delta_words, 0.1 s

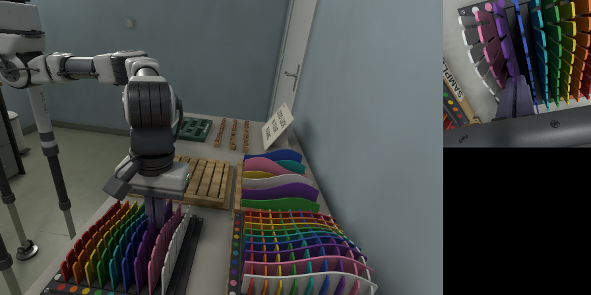R -91 327 351, 1 100 5, -99 1 11, 2. Base. Camera 397, 4 43 90, 100 -10 0

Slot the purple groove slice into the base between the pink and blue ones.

R down 4 near 1 tipnear 2 close 2 B500500500
